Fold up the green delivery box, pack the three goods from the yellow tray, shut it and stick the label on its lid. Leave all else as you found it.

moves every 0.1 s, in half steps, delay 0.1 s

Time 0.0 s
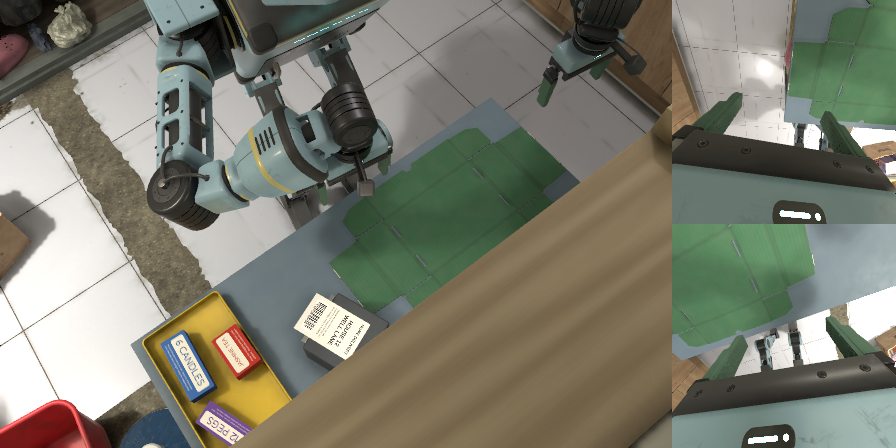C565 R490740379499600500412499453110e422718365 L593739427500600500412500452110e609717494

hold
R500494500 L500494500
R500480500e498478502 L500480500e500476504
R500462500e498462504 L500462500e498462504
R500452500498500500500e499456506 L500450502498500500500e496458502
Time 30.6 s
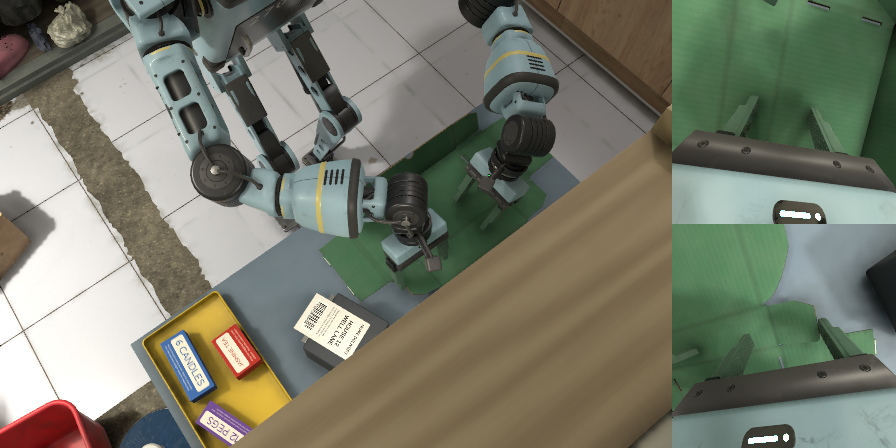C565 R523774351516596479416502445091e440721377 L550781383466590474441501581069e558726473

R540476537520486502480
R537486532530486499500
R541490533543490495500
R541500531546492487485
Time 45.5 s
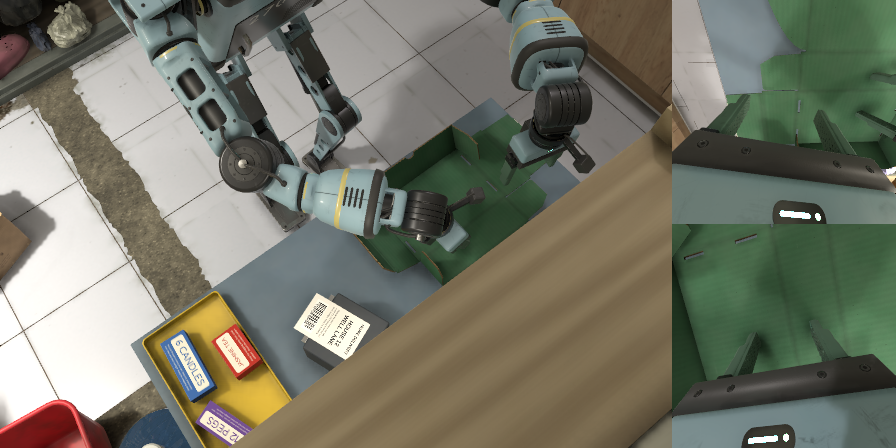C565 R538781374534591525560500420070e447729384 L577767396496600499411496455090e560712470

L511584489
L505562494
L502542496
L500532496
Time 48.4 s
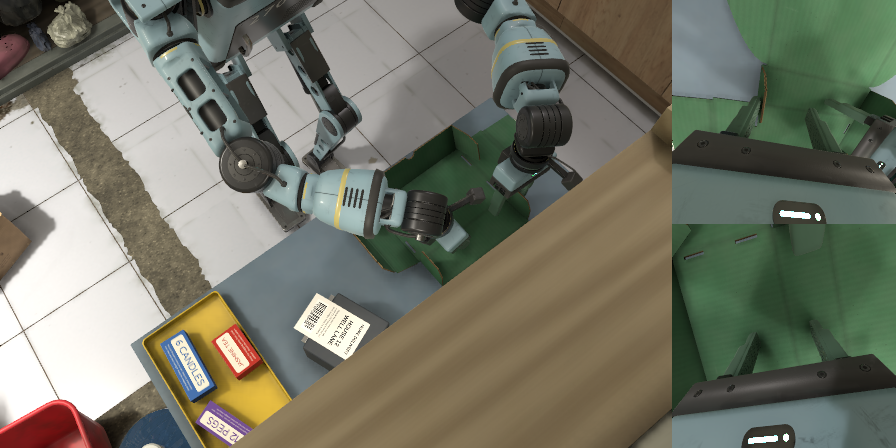C565 R538781374534591525560500420070e447729384 L564768381485598485422479441050e551714463

L473534475487502529494
L484540484488500521500
L493538489490500513496
L497536492493500509500
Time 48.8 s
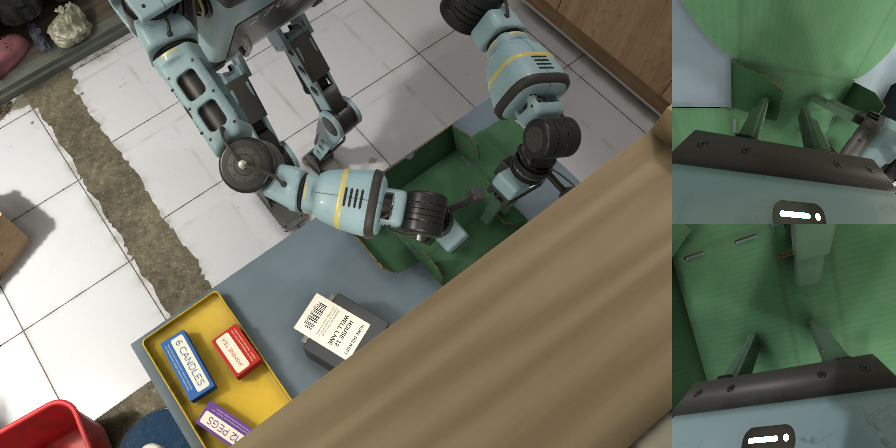C565 R538781374534591525560500420070e447729384 L559775378469592477426462444040e547718461

L500528496495500506500
L512502503500500500500
L526474515507498491496
L549454534519500478500
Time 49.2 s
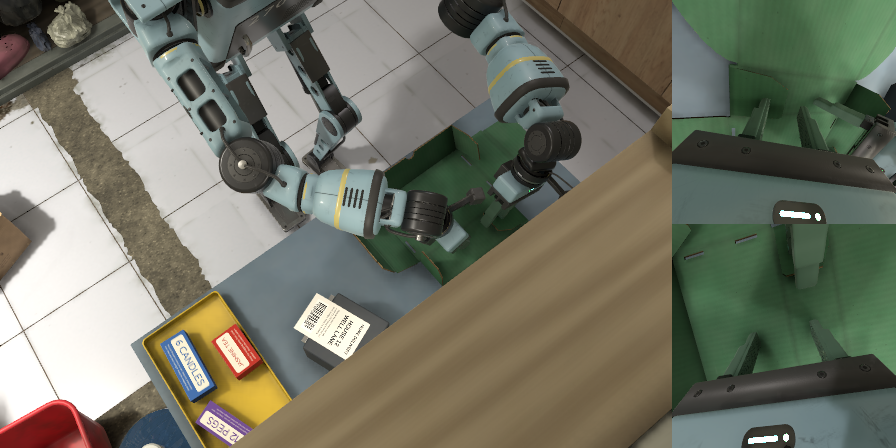C565 R538781374534591525560500420070e447729384 L561775379470592477426462444036e549718463

L561446549526500469517e536458520
L546442554521500470500e552462536
L524446559519502478529
L516472572514506485500
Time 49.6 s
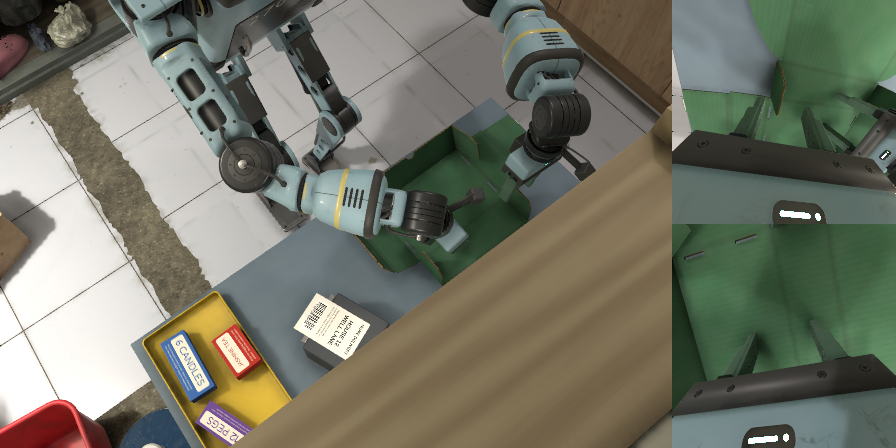C565 R538781374534591525560500420070e447729384 L570762391490599492421487440066e560711470

L516500586507512491500
L521524599504514496515
L522530607504516496500
L521538603504516496509
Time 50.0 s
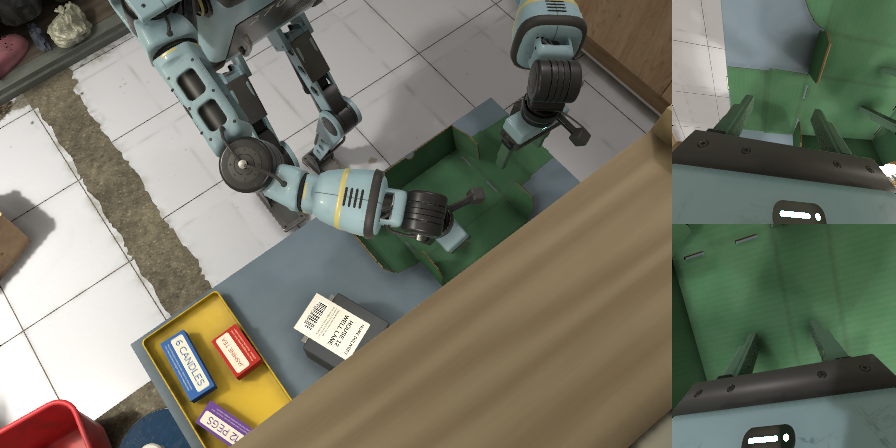C565 R538781374534591525560500420070e447729384 L574764412496600496415494448082e574715490

L520556589504512498500
L517568562504508500500e517526560
L513568532e507520531
L505556509
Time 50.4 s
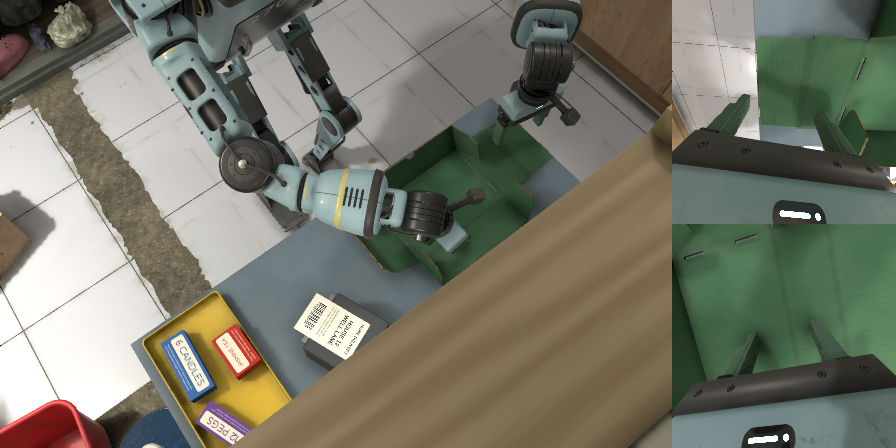C565 R538781374534591525560500420070e447729384 L577777426497600498411497454090e579721504

L502542498
L499530494500502500500
L495520491
L489512489500500500500
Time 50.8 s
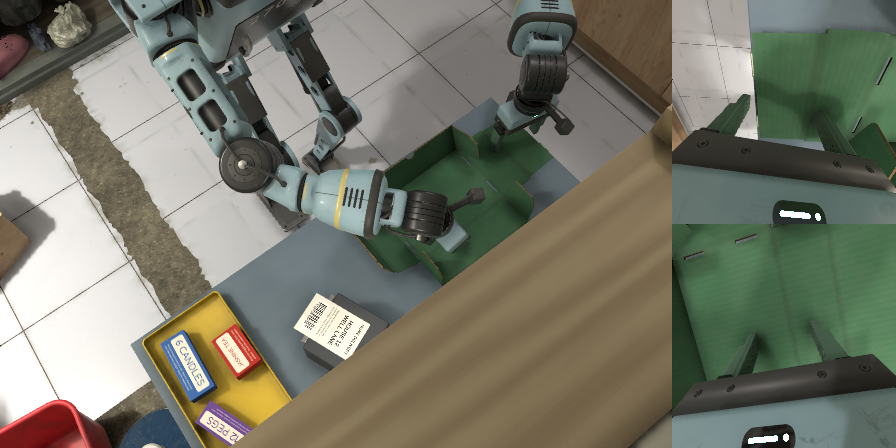C565 R538781374534591525560500420070e447729384 L577783426497600498411497454089e578723504

L484512484
L484512484
L487512487
hold
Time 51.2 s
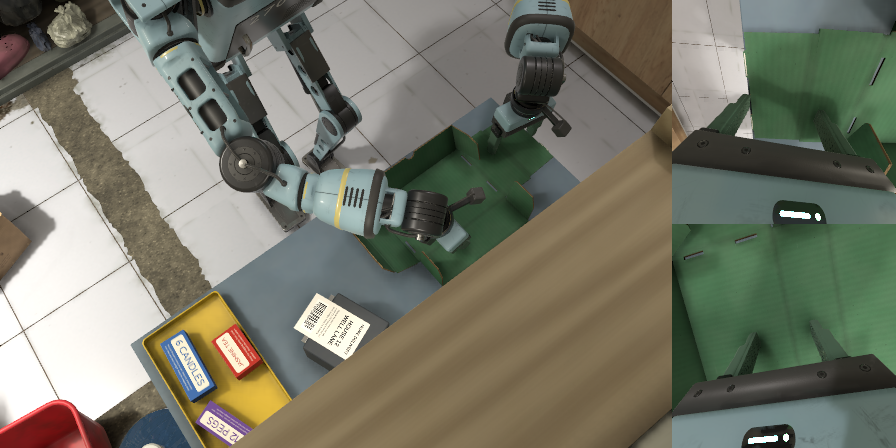C565 R538781374534591525560500420070e447729384 L575783425497600498411497454090e577724502

hold
L493498491485502492500
L493486491470500484500
L495482487466490484500
L496484483469478486500
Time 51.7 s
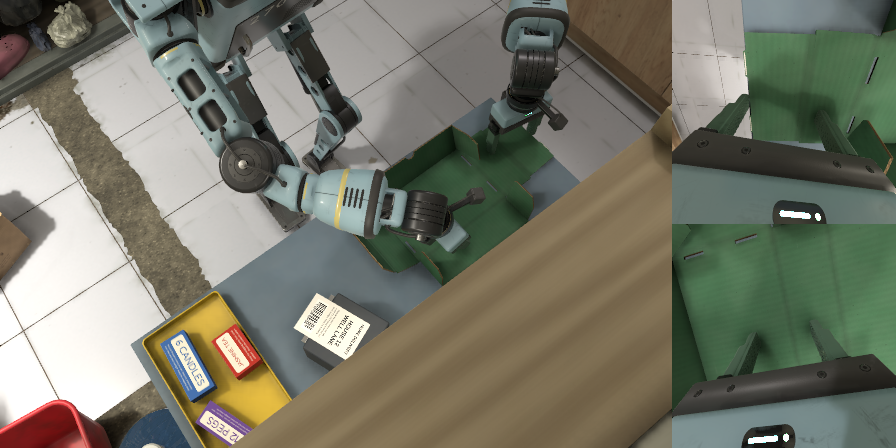C565 R538781374534591525560500420070e447729384 L575781425506599485412498453091e580724510

L495482477483470492500
L491476475494468499500
L481468472502480504500
L473466473503494506485
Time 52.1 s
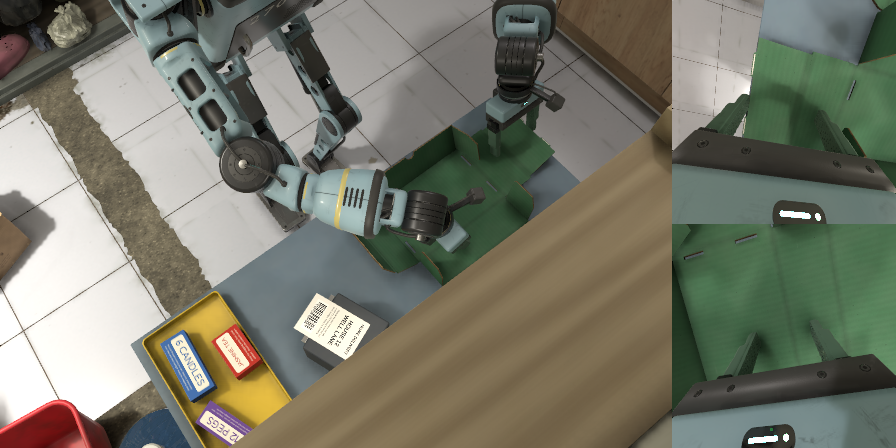C565 R538781374534591525560500420070e447729384 L575776422516596478424498435092e579723508

L476476479505502509500
L485496488505506511469e499488490
L496504496507508513500e500492496
L504502502507508513473
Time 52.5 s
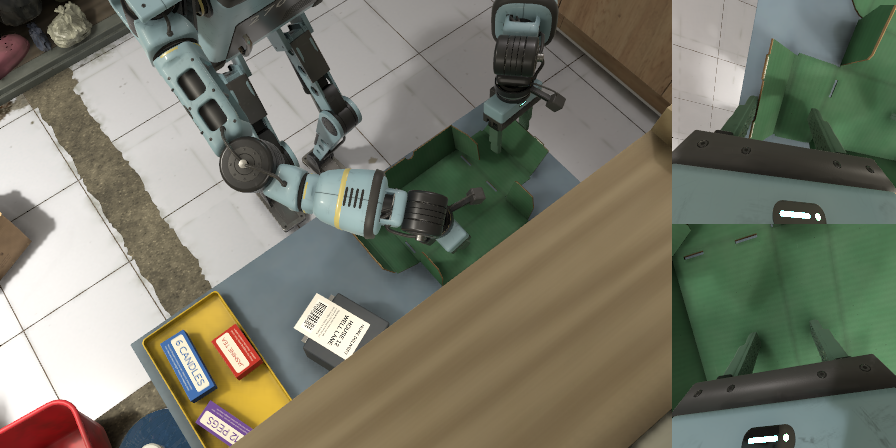C565 R538781374534591525560500420070e447729384 L571771420511598483423498436057e579721504

L504498502509508513500
L504496500511506511474
L504496498511504511500
L502498496511502509477
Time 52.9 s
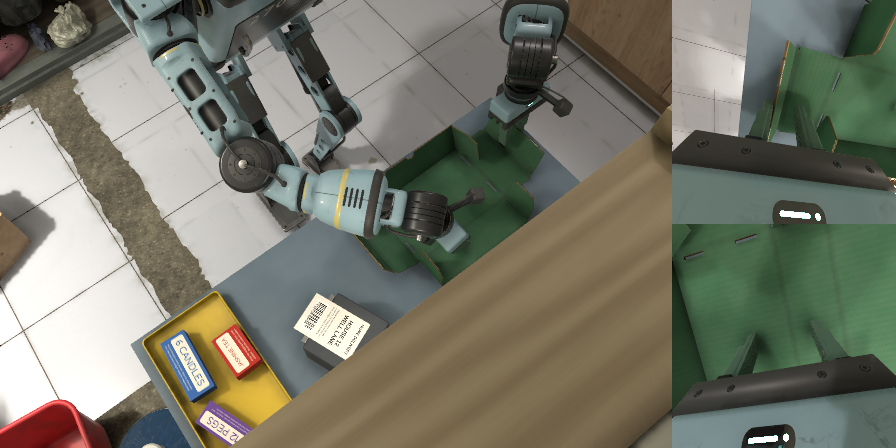C565 R538781374534591525560500420070e447729384 L572770421502599489420495440017e578720502

L502498498511500507500
L502496498509500507500
hold
L504502500504500502500
